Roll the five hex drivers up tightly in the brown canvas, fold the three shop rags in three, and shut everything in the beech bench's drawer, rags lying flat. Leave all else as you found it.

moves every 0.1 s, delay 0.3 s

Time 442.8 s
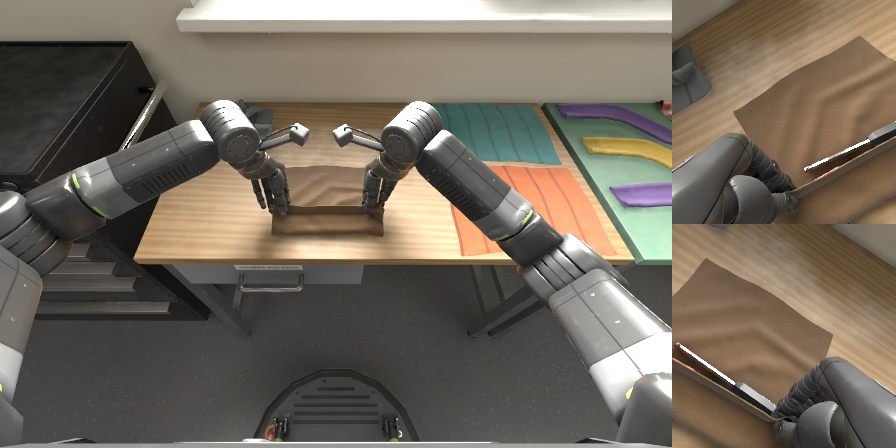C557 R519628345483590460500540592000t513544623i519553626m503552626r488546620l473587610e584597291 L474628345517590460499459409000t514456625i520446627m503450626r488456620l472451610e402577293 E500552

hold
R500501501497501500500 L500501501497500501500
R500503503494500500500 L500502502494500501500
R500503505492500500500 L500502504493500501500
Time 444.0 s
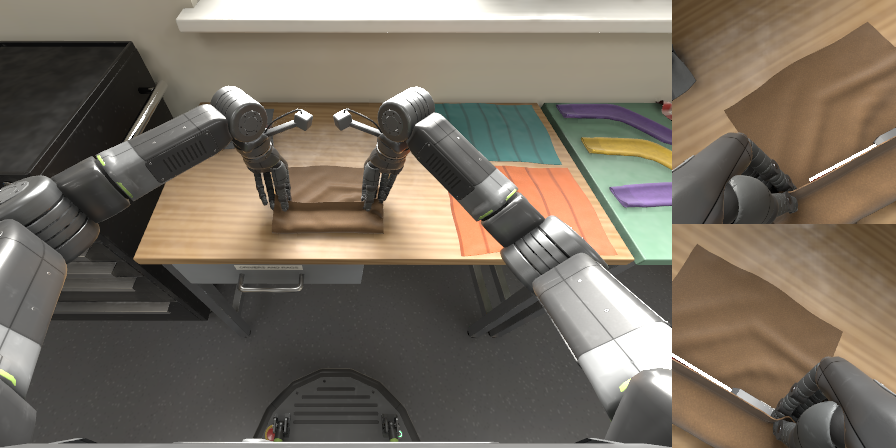C557 R518630349483581444501557582000t513545623i519553626m503552626r488546620l473587610e576593297 L473630349516581444499443418000t515456625i520446627m503450626r488456620l472451610e410576299 E500552

R501500501 L500500501497500500500
R500500500499500500500
hold
hold
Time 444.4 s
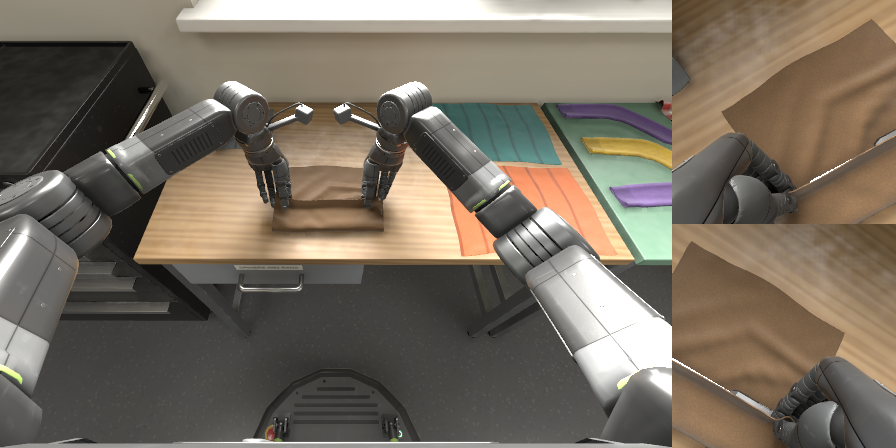C557 R518630350483578440501561579000t513545623i519553626m503552626r488546620l473587610e574592298 L474630350516578440500439421000t515456625i520446627m503450626r488456620l472451610e413576300 E500552

Rt505518492i501485494m502491496r500501501
R501499499t504510496i501489496m502493497r500502501l500501500
hold
R501499498m501494497l500501500
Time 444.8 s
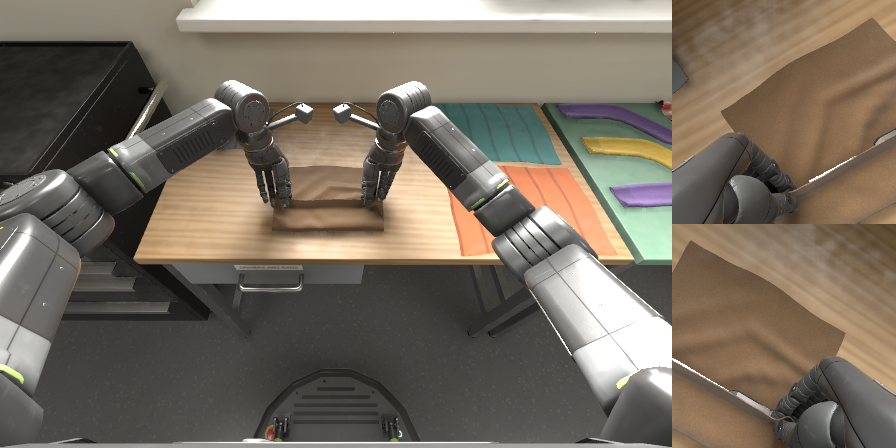C557 R518630350483578439501562579000t513545623i521553626m503551626r488546620l473587610e574592298 L473630350516578439499438421000t515456625i520446627m503450626r488456620l472451610e413576300 E500552

Rl500501500
Rt502512496
hold
hold
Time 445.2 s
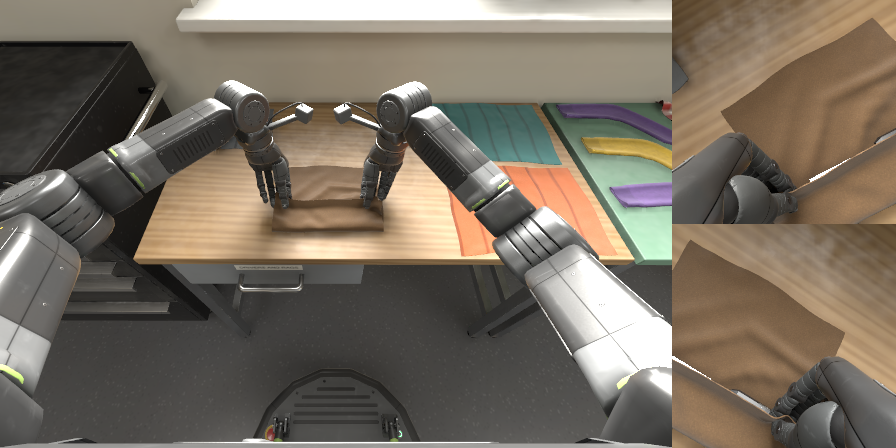C557 R519630350483578439501562579000t514544623i522553626m504551626r488547621l472589609e574592298 L473630350516578439499438421000t515456625i520446627m503450626r488456620l472451610e413576300 E500552

Rt502510496i499490496m500495497r500501500l500499500 Lt504472487i499519492m502509495r500499500l500499500
R500498499t501502498i499496498m500500498r500505501l501489502 L500498500t502486494i500510496m502502497r499493501l500495500
Rt501494500i500506500m500506499r500506500l500478501 Lt501503499i500496500m501494499r499486502l499488501
Rt501491501i499506499m501508499r499511502l500479499 Lt500509499i500494499m500492499r500490501l500489500
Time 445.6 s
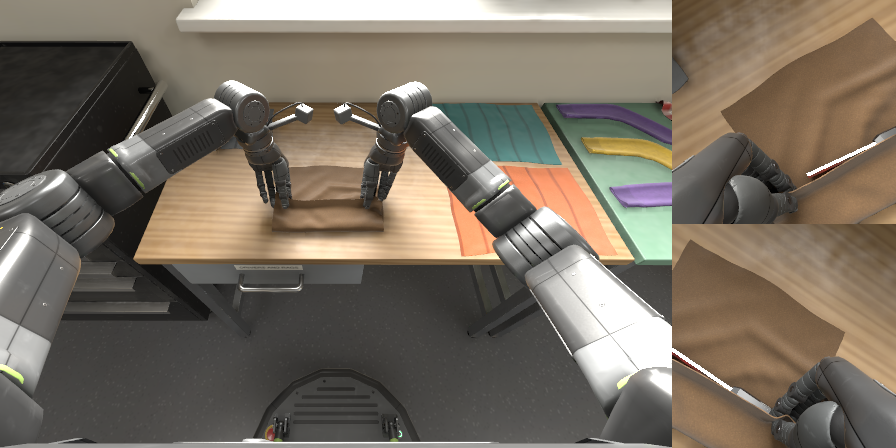C557 R519630350483578439501562579000t514544624i522553626m504551626r488547620l472588610e574592298 L473630350516578439499438421000t515456625i521446627m503450626r488456620l472451610e413576300 E500552

Rt501491501i499506499m501507499r500507501 Lt500510499m500492499r500492500
Rm500504500r500506500 Li500496499m500496500r500496500l501497499
Rt500498500i500501500l500499499 Lt500503500i500499499
hold
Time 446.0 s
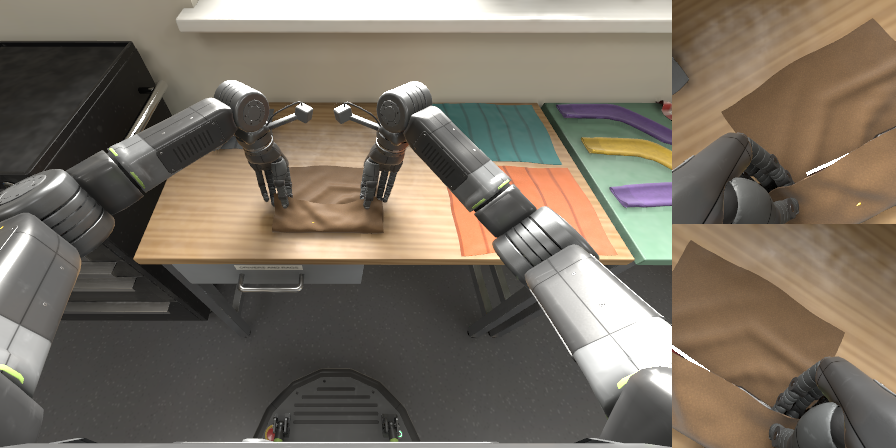C557 R519630350483578439501562579008t515536624i521559625m504558625r487558622l472563610e574592298 L473630351516578439499438421007t515463624i521441626m504441625r488443621l472439610e414576300 E500552

Rt500501500 Li500501500
R501498500i500499500 L500498500
R501497501t500494500i500506500m500506500r500506500l500507500 L500497501t500506500i500493500m500494500r500493500l500493500
R500496501t500493500r500507500 L501496501i500493500
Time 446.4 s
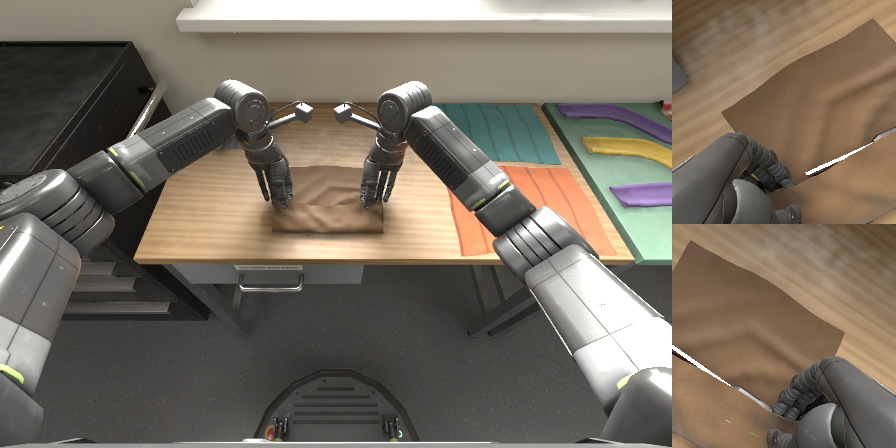C557 R519630350483578439501562579011t515534624i521560625m504560625r488560621l472562609e574592298 L473630351516578439499438421011t515466624i521440625m504440625r488441622l472438609e414576300 E500552

R500496501m500505500 L501496501m500495500
R500496502 L500496501r500498500
R500496502i500501500 L500496502
R500497502 L500497502
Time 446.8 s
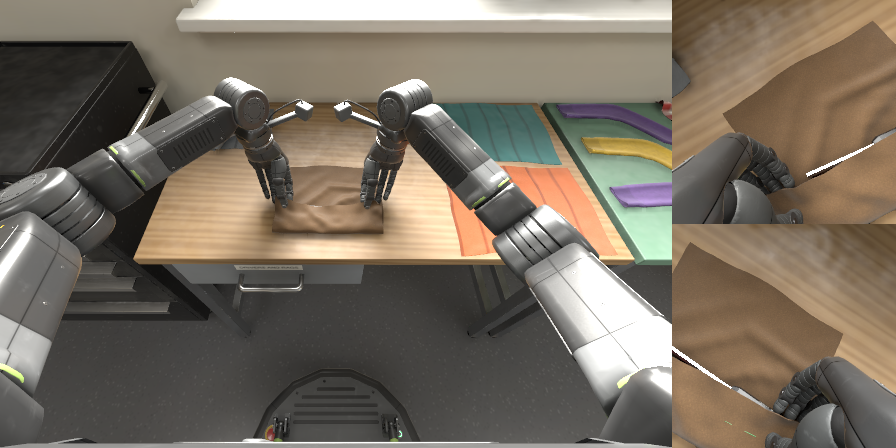C557 R519629351483578439501562579022t515529624i521565625m504565625r488566621l472568609e574591299 L474629351516578439499438421021t515471624i521435625m504435625r488434622l472432609e414575301 E500552

R501497502 L500497502
R501497503501500500500 L500497503501500501500
R500497504503500500500 L501497504503500501500
R500498506505500500500 L501498506505500500500
